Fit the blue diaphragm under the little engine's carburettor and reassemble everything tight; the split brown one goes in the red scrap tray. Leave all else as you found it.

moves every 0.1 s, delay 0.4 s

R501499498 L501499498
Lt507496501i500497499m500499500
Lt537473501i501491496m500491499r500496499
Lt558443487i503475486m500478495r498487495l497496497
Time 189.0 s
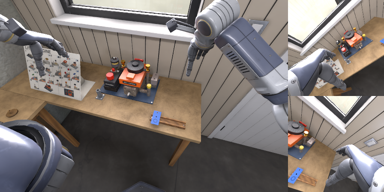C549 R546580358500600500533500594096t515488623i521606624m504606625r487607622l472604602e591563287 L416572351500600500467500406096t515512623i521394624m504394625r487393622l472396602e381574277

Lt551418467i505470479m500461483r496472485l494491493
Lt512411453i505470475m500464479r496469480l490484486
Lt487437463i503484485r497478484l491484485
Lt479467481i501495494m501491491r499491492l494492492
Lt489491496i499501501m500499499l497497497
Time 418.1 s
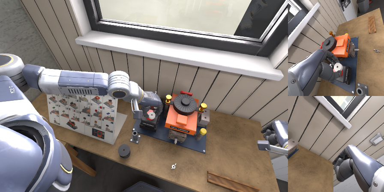C549 R621625306519591536540459582000t521544580i517548625m506544574r490540566l478538560e611587187 L508619331500600500406500467024t516472624i524433626m506434625r490457556l478459551e406554318

L508514545e520519514
L507516537501500500500e518518511
L504514526e514511509
L502510514e508508504
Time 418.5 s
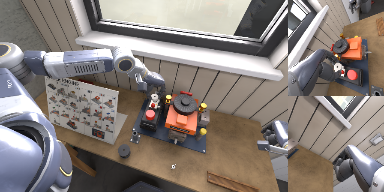C549 R621625306519591536540459582000t521544580i517548625m506544574r490540566l478538560e611587187 L512611348500600499406500467024t516472624i524433626m506434625r490457556l478459551e412555322

L500507505
L499506501
hold
Lt500489497i499508498m501504499
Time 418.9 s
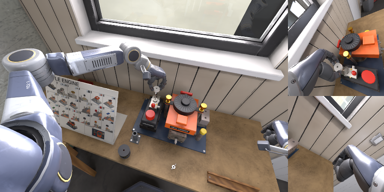C549 R621625305519591536540459582000t521544580i517548625m506544574r490540566l478538560e610587186 L515617363500600500405499467024t516472624i524433626m506434625r490457556l478459551e418560325

hold
hold
hold
hold
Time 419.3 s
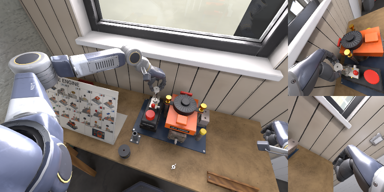C549 R621626306519591536540459582000t521544580i517548625m506544574r490540566l478538560e610587187 L515620364500600500405500467024t516472624i524433626m506434625r490457556l478459551e419562326

hold
L499500499
L499502499
L499504499
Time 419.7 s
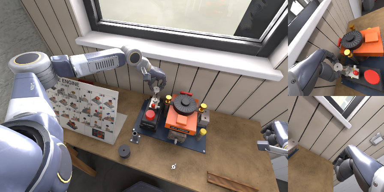C549 R621626306519591536540459582000t521544580i517548625m506544574r490540566l478538560e610587187 L515620364500600500405500467024t515472624i524433626m507434625r490457556l478459551e419562326

L499505499
L499505499
L499505499t502490497
L499505499
L499505499
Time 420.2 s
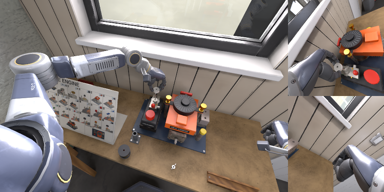C549 R621626306519591536540459582000t521544580i517548625m506544574r490540566l478538560e610587187 L515622364500600500405500467024t515472624i524433626m507434625r490457556l478459551e419563326

L499505499
L499505499
L499504499
L499504499
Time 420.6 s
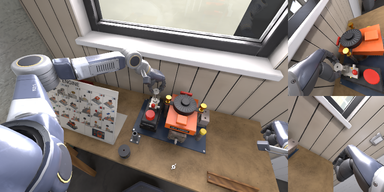C549 R621626306519591536540459582000t521544580i517548625m506544574r490540566l478538560e610587187 L515624364500600500406500467024t515472624i524433626m507434625r490457556l478459551e419564326

L499505500
L500505500
L500503499
L499501499
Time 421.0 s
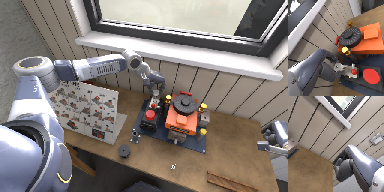C549 R621626306519591536540459582000t521544580i517548625m506544574r490540566l478538560e610587187 L514626364500600500405500467024t515472624i524433626m507434625r490457556l478459551e419566325

hold
hold
hold
hold
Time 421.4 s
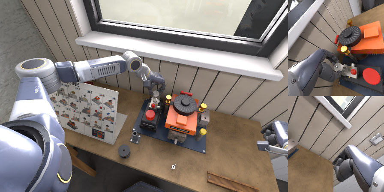C549 R621626306519591536540459582000t521544580i517548625m506544574r490540566l478538560e610587187 L515628364500600500405500467024t515472624i524433626m507434625r490457556l478459551e419567325

L499508499e502502501
L499516499e503506501
L500520499e502509500
L500519499
L499516499
L499510499
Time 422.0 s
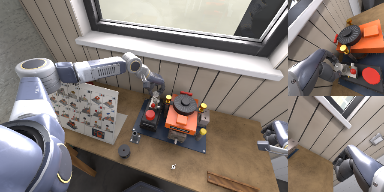C549 R621625306519591536540459582000t521544580i517548625m506544574r490540566l478538560e611587187 L514631364500600500405500467024t515472624i524433626m507434625r490457556l478459551e419567326

L499505499
hold
hold
Lt502492498i499506498m500503499
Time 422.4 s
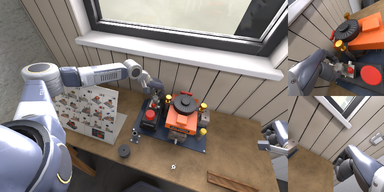C549 R621625306519591536540459582000t521544580i517548625m506544574r490540566l478538560e611587187 L515638364500600500405500467024t515472624i524433626m507434625r490457556l478459551e420571325

Lt501497500i500502500m500501500
Lt500501500i500499500m500499500
Lt500502500i500498500m500498500
Lt500503500i500496500m500496500
Lt500504500i500495500m500495500
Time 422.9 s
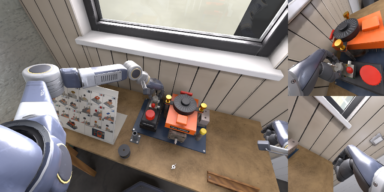C549 R621625306519591536540459582000t521544580i517548625m506544574r490540566l478538560e611587187 L515639364500600500405500467024t516473624i524433625m507434625r490457556l478459551e420571325

Lm500495500r500501502l500500503
Lt499503500r500502506l500501503
Lr500501504l501502506
hold
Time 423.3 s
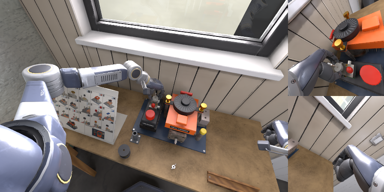C549 R621625306519591536540459582000t521544580i517548625m506544574r490540566l478538560e611587187 L514639364500600500405500467030t516476624i524430626m507431625r490457556l478459551e420571325

L499497499t500502500i500499500m499498500r500500502l500500503
L499488499l500500502
L499476499i500499500r500500502l500500502
L499463499r500500502e497480501
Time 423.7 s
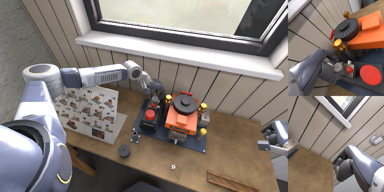C549 R621625306519591536540459582000t521544580i517548625m506544574r490540566l478538560e611587187 L515639364500600500405500467037t515479624i524427626m507427625r490459561l478460556e420571325

L499455497t500504500i500496500m500496500r500500502e497474501
L493459489500503500500t500512500i500488500m500488500r500500502e490480496
L486469478500507500500t500516500i500484500m500485500e483488491
L479481468500510500500r500501501e476494486
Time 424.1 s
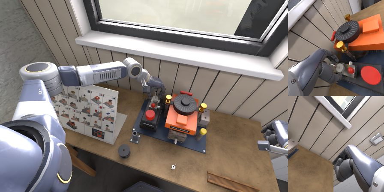C549 R621625306519591536540459582000t521544580i517548625m506544574r490540566l478538560e611587186 L514632364500600500406500467039t515480624i524426626m506426625r490459563l478460559e419566325

L474494460499512500500r500501501e471501481
L473508459499512500500e472509479
L475519461499512500500e476518479
L477527464500511500500e477519478
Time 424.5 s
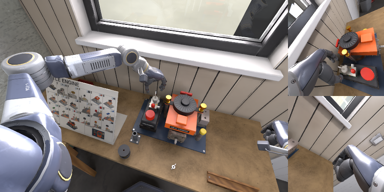C549 R621626306519591536540459582000t521544580i517548625m506544574r490540566l478538560e610587187 L510616358500600501404500474065t515493624i524413626m506413625r490459565l478460559e411560322

L478531466500511500500e480519478
L478531466499511500500e482520477
L478531465499510500500e483520475
L478532465500510500500e485517475
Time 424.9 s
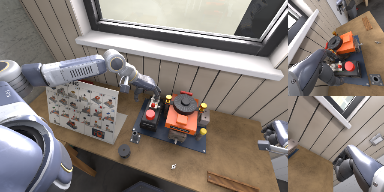C549 R621625306519591536540459582000t521544580i517548625m506544574r490540566l478538560e611587187 L499621341500600500400500492072t515497624i524410626m506410625r490460566l478460559e400566312

L478531466500510500500
L478531467500510500500
L479531466500511501500
L480530467500510501500e491508477
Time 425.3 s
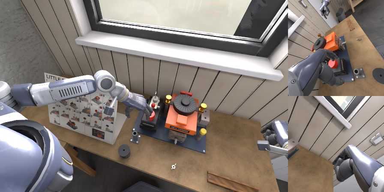C549 R621625306519591536540459582000t521544580i517548625m506544574r490540566l478538560e611587187 L490635326500600500400500507072t515497624i524410626m506410625r490460566l478460559e392574301

L481527470500509500500e492505479
L485521477499507500500
L490514484499505500500
L494507492
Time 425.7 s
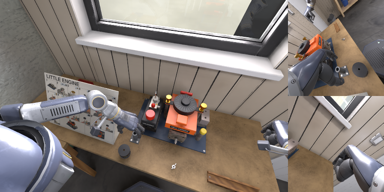C549 R621625306519591536540459582000t521544580i517548625m506544574r490540566l478538560e611587187 L480649312500600500403500523072t515497624i524410626m506410625r490460566l478460559e387580289

hold
hold
hold
hold
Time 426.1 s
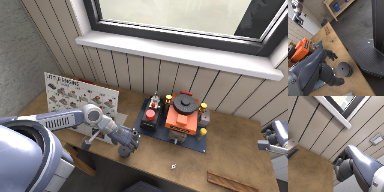C549 R621625306519591536540459582000t521544580i517548625m506544574r490540566l478538560e611587187 L475657303500600500405500532072t515497624i524410626m506410625r490460566l478460559e385581284

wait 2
L499508499
L499518499
L499524499
L499525498
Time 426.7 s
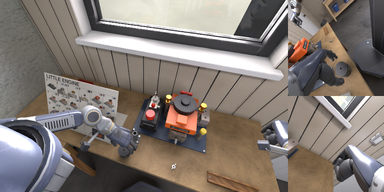C549 R621625306519591536540459582000t521544580i517548625m506544574r490540566l478538560e611587187 L474657303500600500405500532072t515497624i524410626m506410625r490460566l478460559e385581284

L499521499
L499514499
L500507499
L500502499
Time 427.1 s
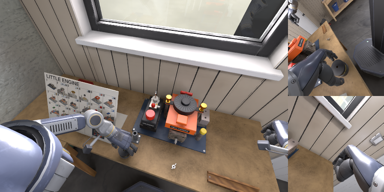C549 R621625306519591536540459582000t521544580i517548625m506544574r490540566l478538560e611587187 L474666303500600499405500532072t515497624i524410626m506410625r490460566l478460559e386586283

hold
Lt500494500i500503500m500504500
Lt500486500i500511500m500512500
Lm500512500
